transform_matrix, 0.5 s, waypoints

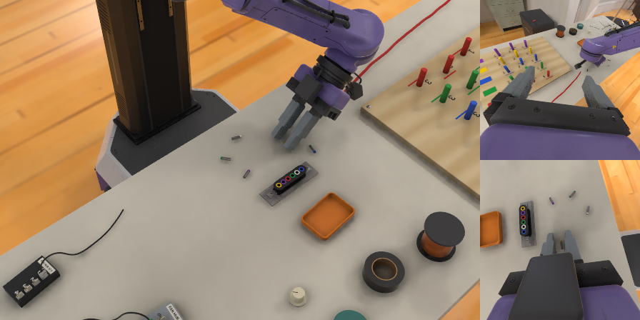R 545 -130 818, 0 -72 -69, -100 0 0, 22. L 488 224 1026, 64 -58 -50, -67 -74 -1, 94. Camera 1008 -647 1606, -47 42 -78, 65 76 2
right matrix: 0.000 -1.000 0.001 0.545 -0.694 -0.001 -0.720 -0.130 0.720 -0.001 -0.694 0.818; gripper: 0.022
left matrix: 0.365 -0.671 0.645 0.488 -0.341 -0.741 -0.578 0.224 0.866 -0.009 -0.500 1.026; gripper: 0.094

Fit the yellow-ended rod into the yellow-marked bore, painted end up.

right matrix: 0.003 -1.000 -0.003 0.545 -0.787 -0.001 -0.616 -0.130 0.616 0.004 -0.787 0.829
left matrix: 0.366 -0.671 0.645 0.488 -0.341 -0.742 -0.578 0.224 0.866 -0.008 -0.500 1.026
